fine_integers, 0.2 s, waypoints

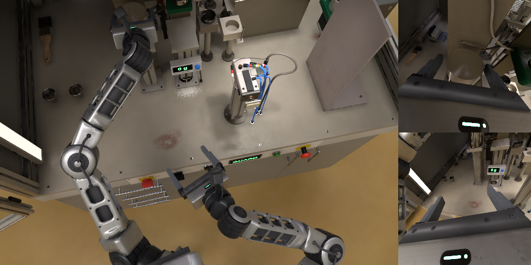R 328 217 1324, 35 87 -34, 93 -37 1, 100. L 581 572 1406, 65 65 -40, 71 -70 0, 96. Camera 153 63 2218, 28 18 -94, 55 -83 0
32829,21728,132388,-17800,-12079,-12549,9994,58127,57238,140563,-21492,-8997,-14063,9614

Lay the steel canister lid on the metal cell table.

32830,21725,132393,-17795,-12068,-12540,9994,58097,57275,140500,-21479,-9003,-14066,5614
